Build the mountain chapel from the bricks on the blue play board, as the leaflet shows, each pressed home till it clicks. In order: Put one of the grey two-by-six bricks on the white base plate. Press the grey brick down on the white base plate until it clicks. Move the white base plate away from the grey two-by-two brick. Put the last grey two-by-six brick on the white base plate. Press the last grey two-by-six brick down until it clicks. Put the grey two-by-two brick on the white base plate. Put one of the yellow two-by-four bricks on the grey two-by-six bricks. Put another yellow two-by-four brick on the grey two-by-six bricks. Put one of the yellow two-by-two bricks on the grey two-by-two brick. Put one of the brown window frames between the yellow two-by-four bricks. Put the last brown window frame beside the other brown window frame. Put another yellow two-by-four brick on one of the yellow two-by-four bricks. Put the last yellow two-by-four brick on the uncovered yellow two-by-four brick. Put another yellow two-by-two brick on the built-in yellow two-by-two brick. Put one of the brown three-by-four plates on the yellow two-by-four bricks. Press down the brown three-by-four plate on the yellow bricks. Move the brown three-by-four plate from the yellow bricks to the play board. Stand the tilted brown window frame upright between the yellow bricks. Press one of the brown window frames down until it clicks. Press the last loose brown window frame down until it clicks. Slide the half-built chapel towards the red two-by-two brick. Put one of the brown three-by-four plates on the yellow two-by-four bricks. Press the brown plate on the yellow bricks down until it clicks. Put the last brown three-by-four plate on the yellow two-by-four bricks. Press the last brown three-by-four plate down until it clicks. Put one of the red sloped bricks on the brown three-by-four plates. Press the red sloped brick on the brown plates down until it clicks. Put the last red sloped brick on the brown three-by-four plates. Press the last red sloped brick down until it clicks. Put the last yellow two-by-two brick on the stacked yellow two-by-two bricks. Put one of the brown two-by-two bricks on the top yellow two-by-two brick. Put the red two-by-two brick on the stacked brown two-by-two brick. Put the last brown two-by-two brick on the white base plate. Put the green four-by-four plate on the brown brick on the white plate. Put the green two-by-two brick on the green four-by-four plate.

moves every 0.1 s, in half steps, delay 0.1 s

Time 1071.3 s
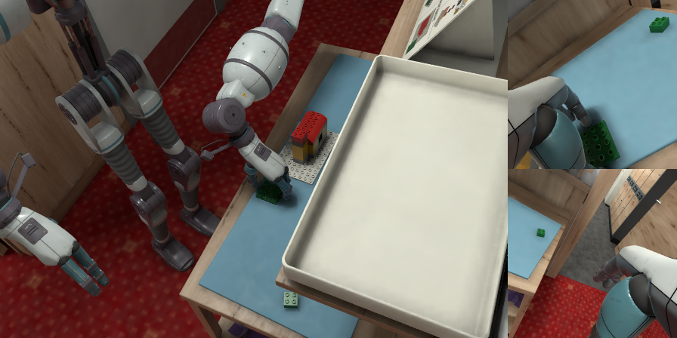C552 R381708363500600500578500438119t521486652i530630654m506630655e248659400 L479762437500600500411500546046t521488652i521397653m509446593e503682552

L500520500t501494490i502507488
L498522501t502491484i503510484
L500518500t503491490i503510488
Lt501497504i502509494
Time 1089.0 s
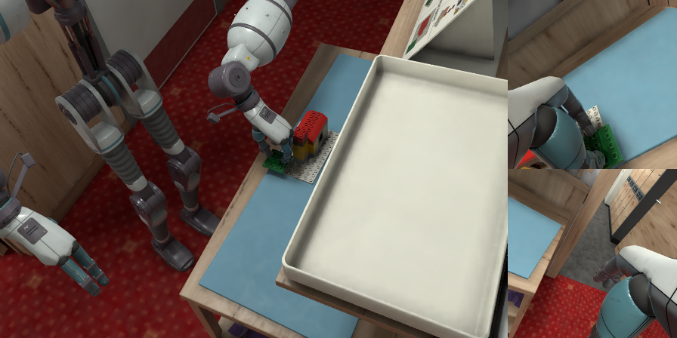C552 R381708363500600500578500438119t521486652i530630654m506630655e248659400 L485752458503600498411503545013t521465653i523419654m509444579e507673574

hold
L500516500
L500512500
L500508500e503498497
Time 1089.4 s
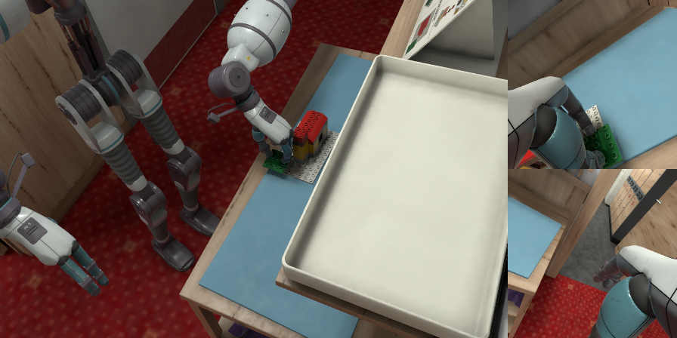C552 R381709363500600500578500438119t521486652i530630654m506630655e248659400 L485752458502600498411503545013t521465653i523419654m509444579e507673574

L500504500
hold
hold
hold
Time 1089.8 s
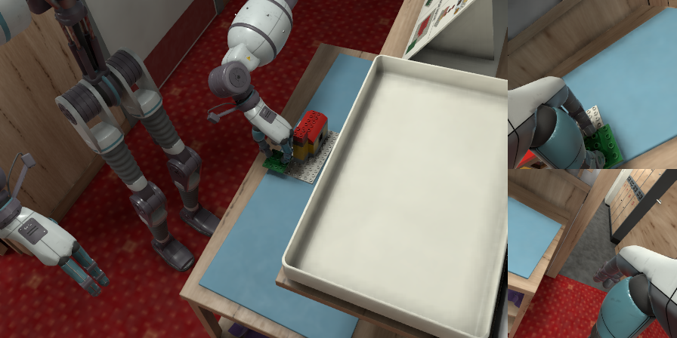C552 R381708363500600500578500438119t521486652i530630654m506630655e248659400 L485752458502600498411503545013t521465653i523419654m509444579e507673574

hold
L500502500t501485496i502514496
L500498500t501495499i501505499
L500496500t500501500i500499500
L500494500
L500492500t500501500
